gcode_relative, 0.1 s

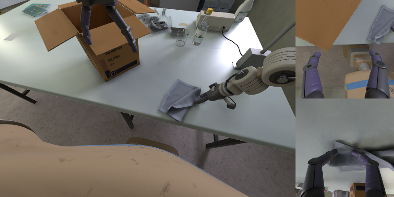R 427 -179 777, 21 27 -94, -78 62 0, 35, tips 0 -26 146, 0 25 147. L 360 198 1063, 0 0 -100, 0 -100 0, 126, tips 0 75 146, 0 -74 147. Head 14 60. Camera 96 16 1256, 48 12 -87, 24 -97 0

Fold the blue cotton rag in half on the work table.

T1 G91 G1 X-0.1 Y0.2 Z-0.4 A0.0 B0.0 C0.0 S34.0
T1 M100 (thumb) 0.0 2.9 0.0
T1 M100 (index) 0.0 -2.2 -0.2
